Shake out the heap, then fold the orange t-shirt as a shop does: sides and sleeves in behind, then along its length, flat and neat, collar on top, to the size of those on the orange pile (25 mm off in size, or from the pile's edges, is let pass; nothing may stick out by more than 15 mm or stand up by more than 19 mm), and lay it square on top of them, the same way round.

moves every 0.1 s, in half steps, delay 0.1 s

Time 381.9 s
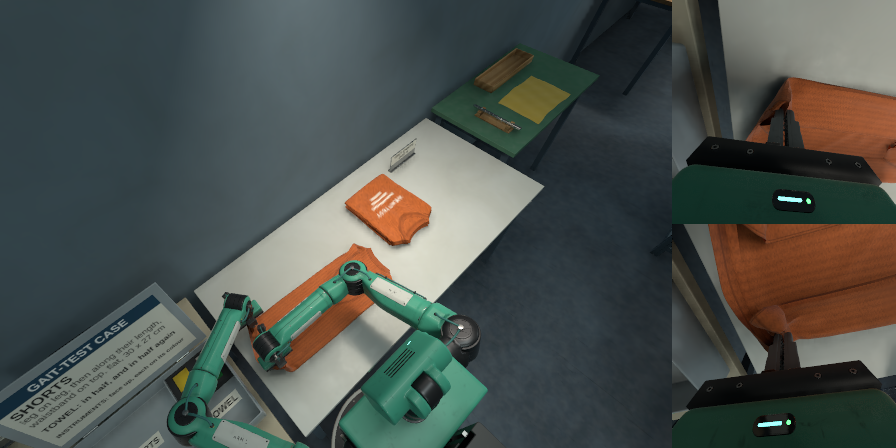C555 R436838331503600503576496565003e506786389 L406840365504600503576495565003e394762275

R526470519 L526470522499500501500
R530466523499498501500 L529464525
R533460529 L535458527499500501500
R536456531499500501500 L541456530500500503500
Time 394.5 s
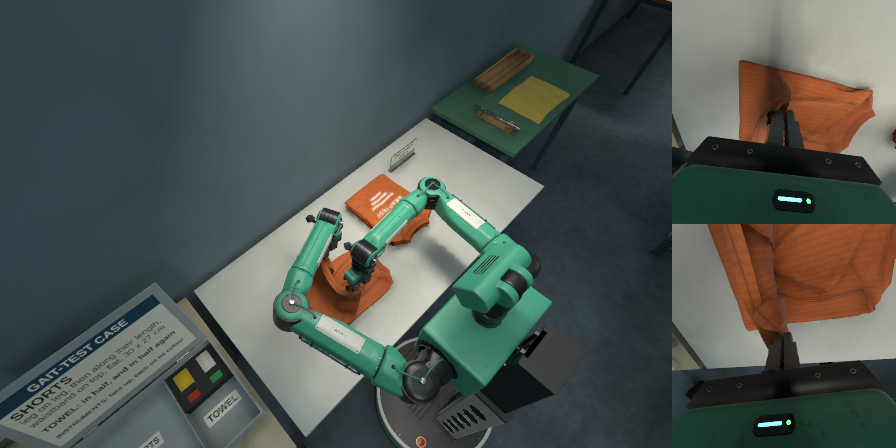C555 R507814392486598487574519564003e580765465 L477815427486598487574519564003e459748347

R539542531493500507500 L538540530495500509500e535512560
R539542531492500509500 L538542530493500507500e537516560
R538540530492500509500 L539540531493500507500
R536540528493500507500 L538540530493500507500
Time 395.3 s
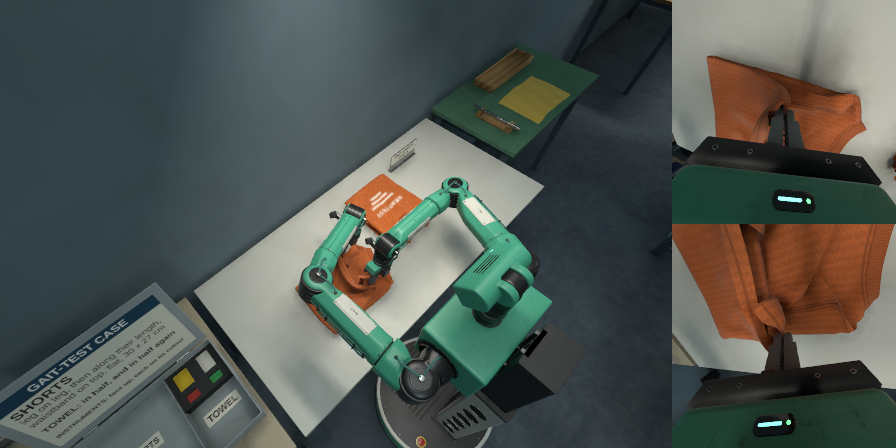C555 R523832406474594476571535561002e609780477 L493833440475594476571535561003e476757370

R531530523493500507500 L528530523493500507500
R528528520493500507500 L526526519495502509500
R525524518493500507500 L525522518495502509500
R522520515495500506500 L523520516495500506500
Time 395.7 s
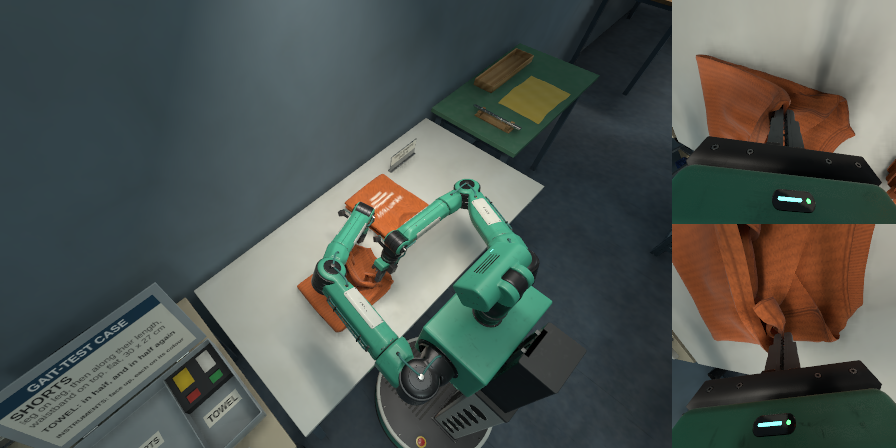C555 R529838411469591471569542559002e622785479 L499840446469591472569542559003e485761378

R520518513496500504500 L520520513496500504500
R515516511496500504500 L515514511496500504500
R510512507 L510510507497500503500
R507508504499500501500 L509506505500500503500
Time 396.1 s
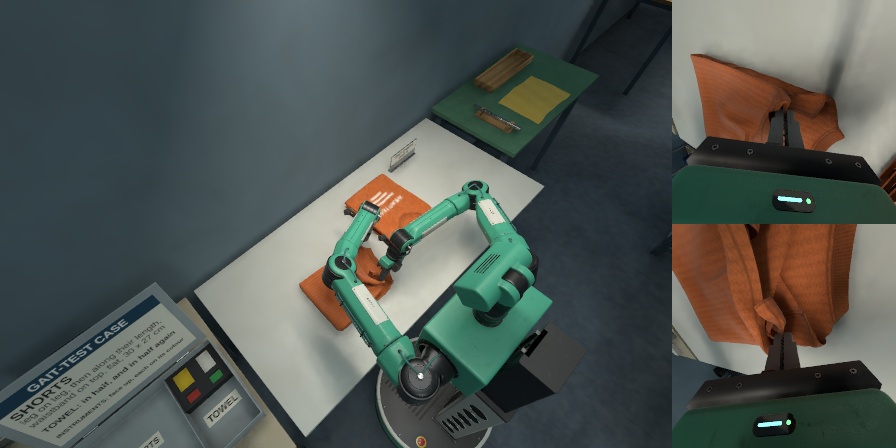C555 R532842414466589468567546558002e630788479 L502844449467589468568546557003e492765383

R506502503500500503500 L504502501500500503500
R503500500
hold
L500498497
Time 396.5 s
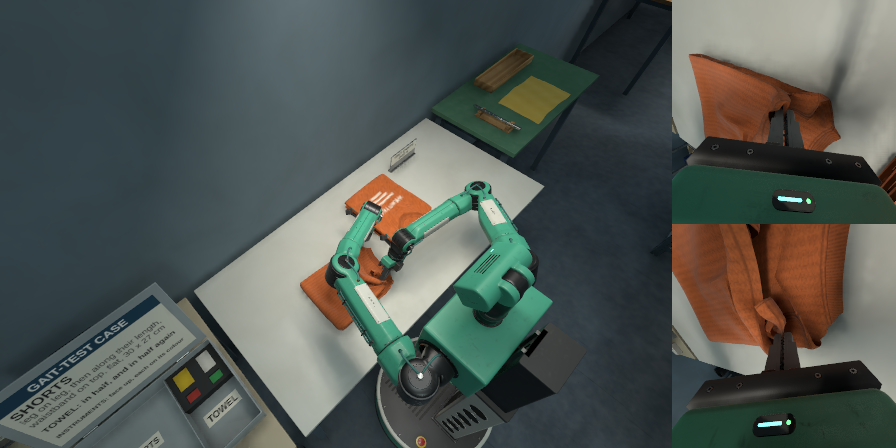C555 R533843415465588468567547558002e632788479 L503844449465588468567547557003e494765383

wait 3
R501498499
L501498499
hold
hold
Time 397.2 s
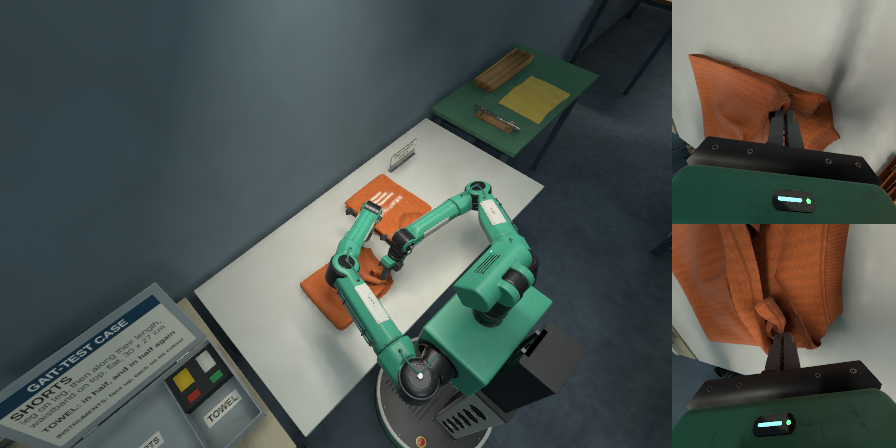C555 R533843415465588468567547558002e632788479 L503844450465588468567547557003e494766384

hold
R504500498499500501500 L500500500
R506504500 L501502501499500501500
R510506504499500501500 L506504505
R513508507496500502500 L509508508497500503500
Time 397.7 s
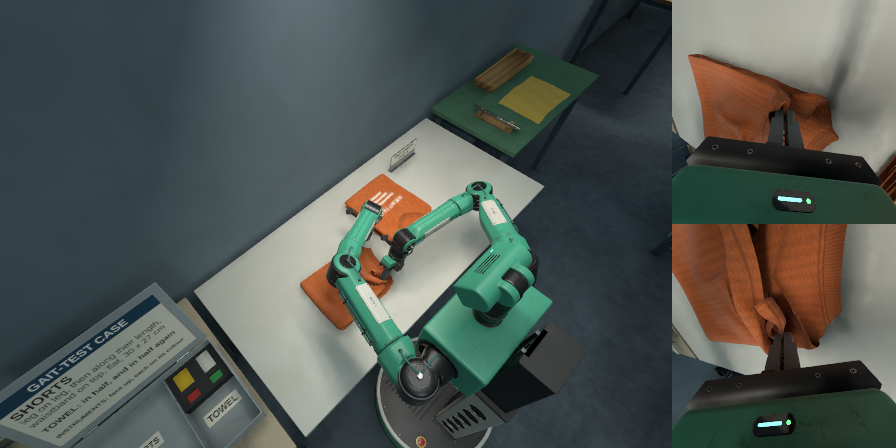C555 R534844416465588468566548557002e634789479 L503845451465588468567548557003e496767385

R516510507 L510510510497500503500
R516512507499500501500 L510510510497500503500
R516512507 L509510508
R514510505499500501500 L507510507
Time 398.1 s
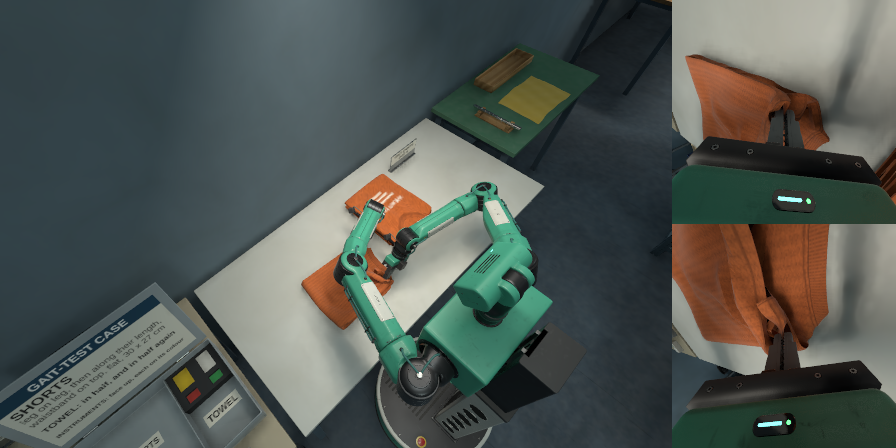C555 R538847418464587466566550556002e640790479 L506848453464586465566550556003e502770388

R510508504 L507508504
R507504504 L504506501
Re501496501
R501500499 L501498499
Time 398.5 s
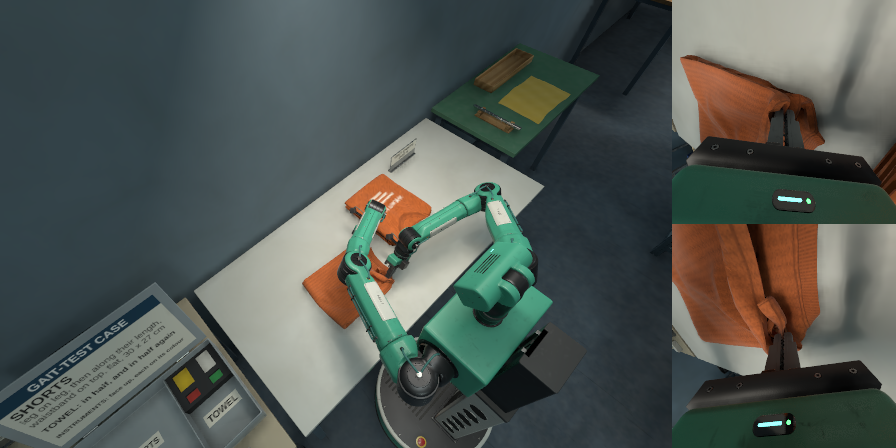C555 R539848419463586465566550556002e642790479 L506850455463586466566550556003e504771388

hold
R500498497
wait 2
R500498497500500500513 L500498497500500500513
hold
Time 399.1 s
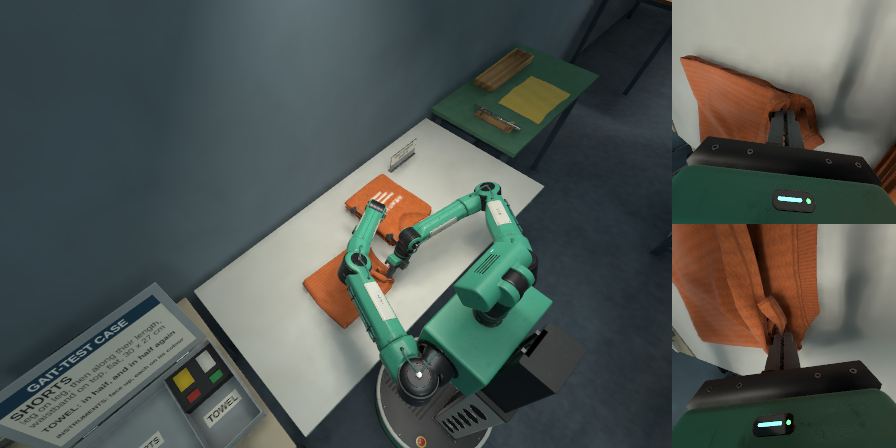C555 R539848419463586465566550556004e642790479 L507850455463587466566550556003e504771388

hold
hold
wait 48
R504496501 L504496498
R509492505503500500500 L510492504
